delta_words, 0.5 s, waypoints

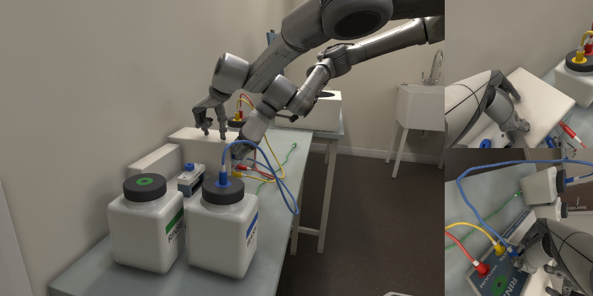R 50 324 855, -46 77 44, -36 29 -89, 1, tips 16 37 133, 17 62 134, 7 47 77, -11 44 68. L -29 260 885, 13 98 16, 80 -1 -60, 35, tips 12 -11 136, 15 -79 136, 7 -47 80, -11 -43 71. Base. Camera 452, 0 33 94, 100 0 0

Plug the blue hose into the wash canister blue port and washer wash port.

R right 35 up 23 near 11 cw 2 open 9t499494500i499508500m500500501r500500501 L right 44 up 50 near 92 tipnear 12 ccw 5 tipleft 6 close 18t503484499i500505499m500500500r500500500 B500500500
